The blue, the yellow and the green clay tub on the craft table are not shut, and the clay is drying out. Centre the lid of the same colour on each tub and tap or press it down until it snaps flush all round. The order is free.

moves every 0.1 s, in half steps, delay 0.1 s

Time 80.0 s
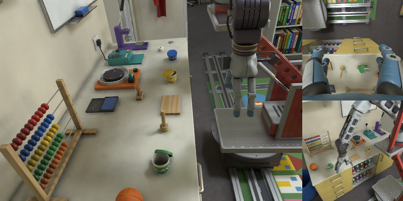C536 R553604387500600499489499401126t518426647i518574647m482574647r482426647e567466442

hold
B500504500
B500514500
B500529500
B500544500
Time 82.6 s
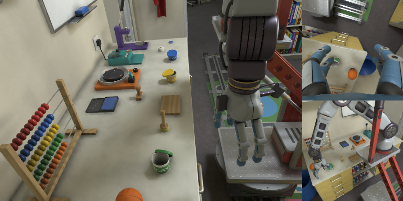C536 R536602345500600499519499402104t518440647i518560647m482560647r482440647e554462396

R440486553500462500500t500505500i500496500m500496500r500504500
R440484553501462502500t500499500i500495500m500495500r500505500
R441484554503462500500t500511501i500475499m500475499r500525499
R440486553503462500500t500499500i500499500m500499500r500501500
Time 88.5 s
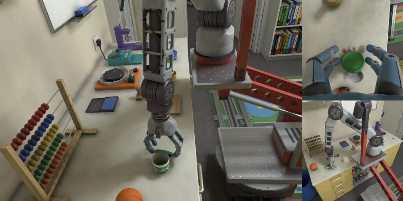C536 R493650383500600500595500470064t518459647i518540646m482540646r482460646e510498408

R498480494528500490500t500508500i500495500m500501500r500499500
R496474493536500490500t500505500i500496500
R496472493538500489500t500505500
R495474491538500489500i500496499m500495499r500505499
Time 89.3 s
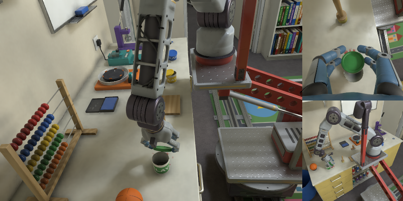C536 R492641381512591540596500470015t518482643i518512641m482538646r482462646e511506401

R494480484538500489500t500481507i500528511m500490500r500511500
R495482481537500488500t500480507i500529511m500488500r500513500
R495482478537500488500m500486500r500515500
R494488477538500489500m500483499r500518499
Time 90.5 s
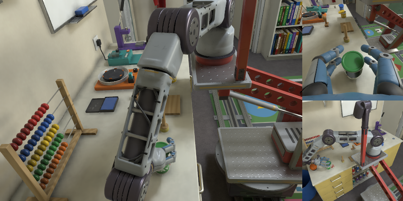C536 R489634372527545585595500470041t518471647i518528647m482538648r482462648e508547385

R501506494m500468491r500533491
R499518483503500500500m500467490r500534490
R497524481m500466490r500536489
R498526488m500465489r500537488
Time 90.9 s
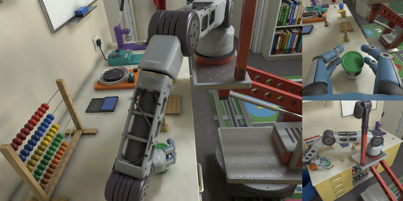C536 R489635371527545585595500470041t518471647i518528647m482537648r482462648e508550384

R497518497m500463488r500539487
R499516498m500462487r500540486
R500512500m500460486r500541485
R500514500m500459485r500542485
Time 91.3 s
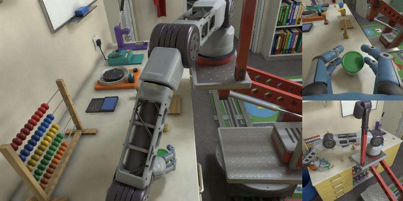C536 R489639369527544586595500470041t518471647i518528647m482538648r482463648e508556383

R500512500m500458485r500543485
R500514500m500457485r500543484
R501516502m500456484r500544484
R500520503m500455484r500545484
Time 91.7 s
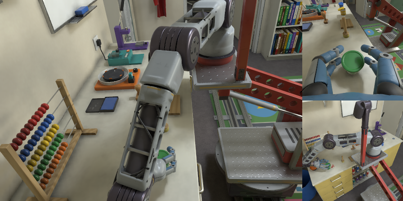C536 R489641369527544586595501470041t518471647i518528647m482538648r482463648e508558383

R500518503
Rm500457484r500542484
hold
hold
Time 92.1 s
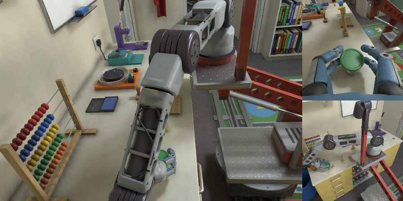C536 R489643369527544586595501470041t518471647i518528647m482535647r482466647e508560383

hold
hold
hold
R501486502t500506498i500493498m500481495r500519495
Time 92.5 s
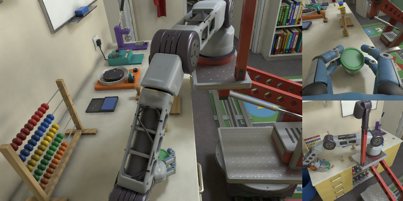C536 R489643369527544586595501470041t518471647i518528647m482535647r482466647e508560383

R501468504t500511497i500485496r500518496
R503452513t500514496i500481494m500477494r500523494
R503454519t500495501i500506501m500492499r500507499
R503468516i500513503m500491499r500508499
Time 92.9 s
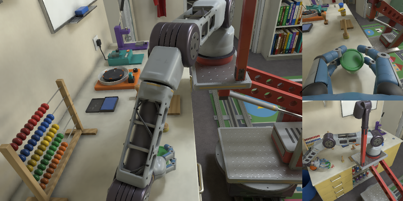C536 R489638370527544586595500470019t518481644i518516643m482536647r482465647e508554384

Rm500489499r500510499
Rm500487499r500512499
Rm500486499r500513499
Rm500485498r500514498
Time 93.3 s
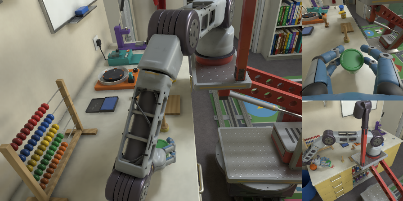C536 R490634372527544586595500470040t518472646i518528646m482536647r482464647e508548384

Rm500484497r500516497
Rm500483497r500517497
Rm500481496r500519496
R499504496m500480496r500520496
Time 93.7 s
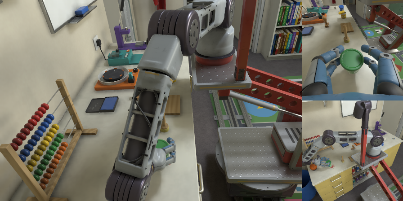C536 R490634372527544586595500470041t518472646i518528646m482535648r482464648e508548384

R498514491m500479495r500521495
R498524488m500478495r500522495
R498526488m500477494r500523494
R498524488m500476494r500525494
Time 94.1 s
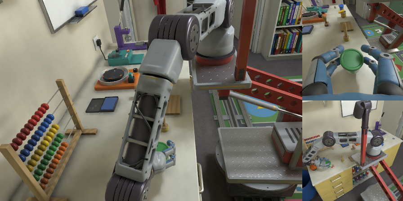C536 R489636371527544586595500470041t518472646i518528646m482535648r482465648e508552384

R499522493m500475493r500526493
R499516496m500474493r500527493
R500512500m500472492r500528492
R500508500r500529492
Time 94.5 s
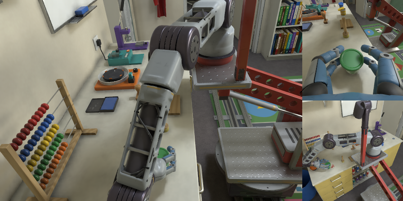C536 R489641369527544586595500470041t518472646i518528646m482535647r482465647e508558383

R500508500m500471491r500530491
Rm500470491r500531491
Rm500469490r500532490
Rm500468490r500533490
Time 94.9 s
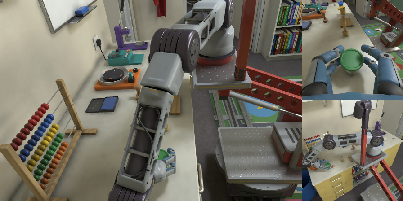C536 R489642369527544586595500470041t518472646i518528646m482534647r482465647e508559383

Rm500467489r500534489
Rm500466489r500535488
Rt500496500i500504500m500468490r500533489
R500502500t500493500i500507500m500472491r500530490
R500504500t500490500i500510500m500475492r500526491
Rt500489500i500511500m500479493r500522493
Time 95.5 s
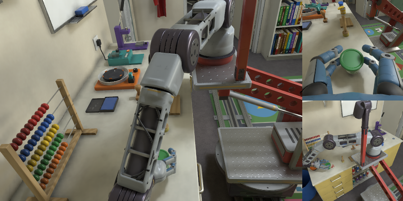C536 R489643369527544586595500470050t518467646i518533646m482535647r482466647e508559383

Rt500489500i500512500m500484495r500516495
Rt500489500i500512500m500489497r500511497
Rt500490500i500511500m500494499r500506499
Rm500497500r500502500
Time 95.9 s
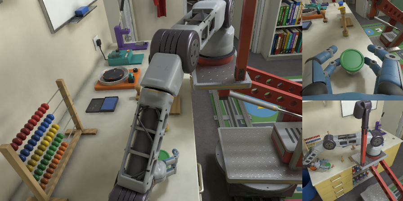C536 R489643369527544586595500470077t518453646i518546646m482536646r482465646e508560383

Rm500499500r500499500
Rm500502500r500496501
Rm500505500r500494501
Rm500508501r500491501
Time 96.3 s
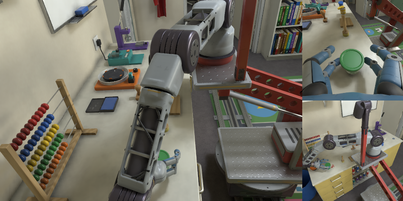C536 R489643369527544586595500470087t518449646i518552646m482538646r482462646e508560383

Rm500511501r500488500
Rm500510500r500490500
Rm500507500r500493500
hold
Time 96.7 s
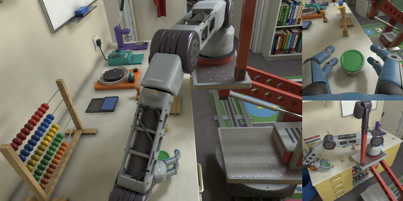C536 R489643369527544586595500470087t518449646i518552646m482549647r482450647e508560383

Rm500502500
R500490500493500504500t500507500i500496500m500496500r500504500
R498470501478500508500t500510500i500493500m500492500r500507500
R500456503466500510500t500512500i500490500m500489500r500510500
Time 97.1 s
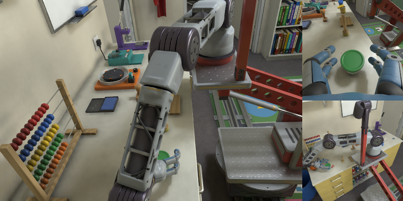C536 R489642369526547584595501470082t518452646i518550646m482549647r482450647e508558383

R501460504462500511500i500489500m500488500r500511500
R503472503462500511500i500488500m500488500r500512500
R501482502461500512500t500504500i500488500m500488500r500512500
R500490500461500512500t500507500i500488500m500488500r500512500
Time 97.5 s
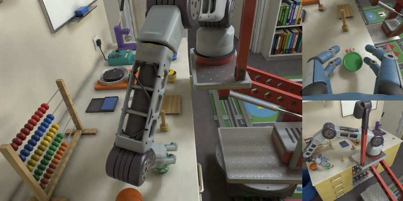C536 R489635369521569569595500470060t518462646i518537646m482536647r482463647e509533388

R501494502462500511500t500509500i500488500m500488500r500512500
R501498502462500511500t500510500i500489500m500494500r500511500
R500500503462500511500t500511500i500495500m500495500r500506500
R500502503461500512500t500505500i500496500m500497500r500504500
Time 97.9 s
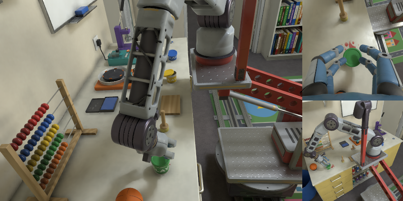C536 R489635369515586548595500470035t518472646i518524647m482524647r482477647e511515395

R500504503461500512500t500505500
R501506502462500511500t500503499i500494499m500494498r500506498
R500510500462500511500t500510497i500485495m500485495r500515495
R500512500462498511500t500500501i500499500m500499500r500501500
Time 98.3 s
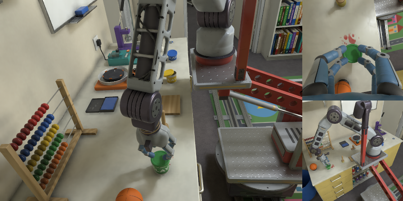C536 R489637369508597524595500470024t518479646i518519646m482519646r482481646e513502403

R501512502461500512500t500498501i500504501m500504501r500495501
R500510500469500510500
R498506501484500506500m500504501
hold
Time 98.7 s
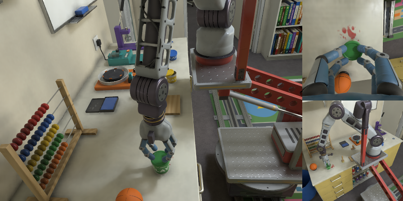C536 R488639368500600501595500470025t518479646i518520646m482520646r482480646e514495408

hold
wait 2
R501506502
R501512502
R501516502
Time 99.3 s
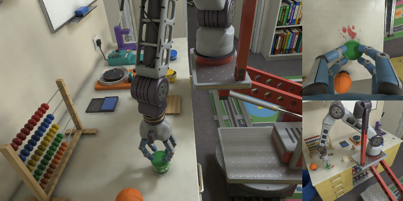C536 R488639368500600500596500470026t518479646i518520646m482520646r482479646e514495409

R500514500
R500510500
R500514500
R500516500i500501501r500500501
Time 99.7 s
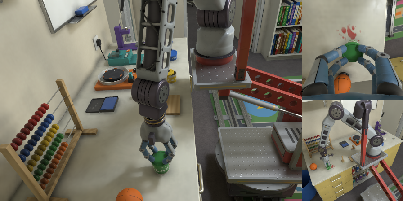C536 R489641368500600500596500470026t518479646i518520646m482521646r482479646e513496408

R500518500t500503499i500496499m500496499r500504499
Rt500508498i500489497m500489497r500511497
Rt500513496i500482494m500482494r500518494
Rt500514495i500481493m500480493r500520493
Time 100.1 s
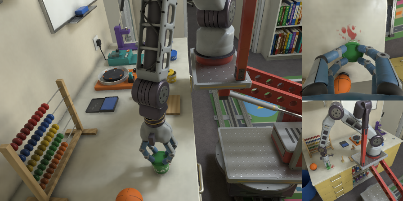C536 R488642368500600500596500470022t519480646i518518645m482519645r482481645e513497408

Rt500507498i500491497m500491497r500509497
R501510502t500488505i500514505m500513505r500487505
Rt500484507i500517506m500515506r500485506
Rt500482507m500515505r500485505
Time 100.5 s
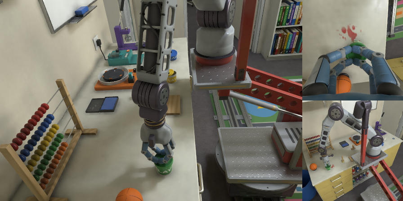C536 R488643368499600500596501470000t518491641i518506642m482507641r482493642e513498407

Rt500482506i500514504m500515504r500486504
Rt500482505i500513504m500514504r500487504
R500506503t500482505i500514504m500514504r500487504
R500486503t500479504i500517504m500518504r500484504
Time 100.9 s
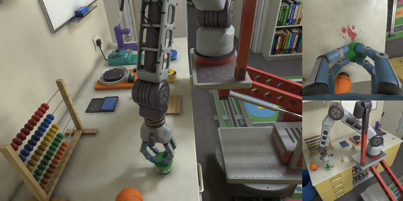C536 R488642368499600500595501470017t518483645i518516645m482516644r482483645e513497407

R501460502t500494499i500521502m500521502r500479502
R502428499r500487500
R500414500t500499498i500506499m500506499r500494499
R500418500t500495499i500504499m500503499r500496499
